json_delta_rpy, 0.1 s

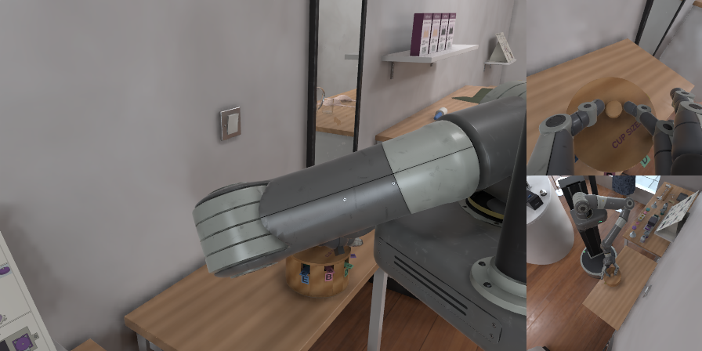R 564 0 132, 76 -19 -63, -20 -98 5, 32, tips 0 -29 175, 30 101 174, 0 26 178, -30 106 172. Base. Camera -271 518 678, 86 -37 -35, -40 -92 -2

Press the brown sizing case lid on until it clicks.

{"arm": {"position": {"x": 0.4, "y": -0.2, "z": 10.4}, "grip": 0.35, "thumb": {"thumb_x": 0.0, "thumb_y": 1.1, "thumb_z": 0.0}, "index": {"index_x": 0.0, "index_y": 1.4, "index_z": -0.7}, "ring": {"ring_x": 0.0, "ring_y": 1.7, "ring_z": -1.8}}}
